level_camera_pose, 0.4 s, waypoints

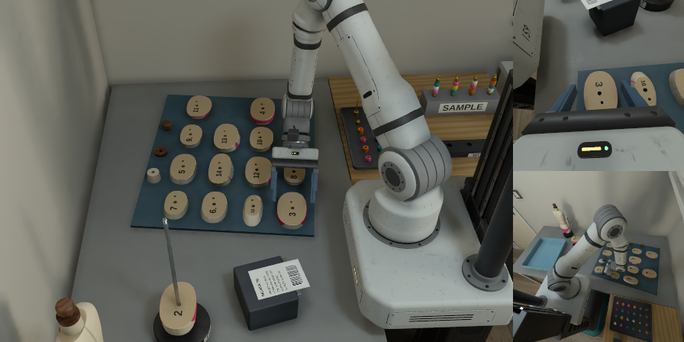R 86 1094 1030, -5 68 -73, -100 0 7, 83. Base. Camera 1153, 0 70 72, 100 0 0
R522774508495568427400500507083 B500500500

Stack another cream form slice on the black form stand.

R521782507495568427400500507083
